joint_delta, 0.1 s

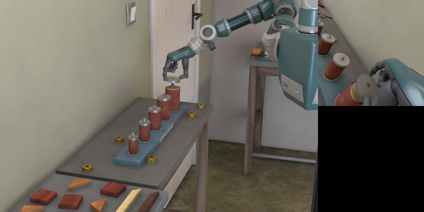R joints 63 126 -86 116 130 -18 -41, 334 -513 146, 26 1 -96, 96 3 26, 32, tips 16 14 108, 22 79 126, 6 44 74, -10 40 65, -22 39 60. Torso joints 667. Base. Camera 896 1414 752, -24 -91 -34, -97 25 0

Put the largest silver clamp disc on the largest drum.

R490498508498500495508485t500502499i499488498m500500499r500500500l500500500 B500500500
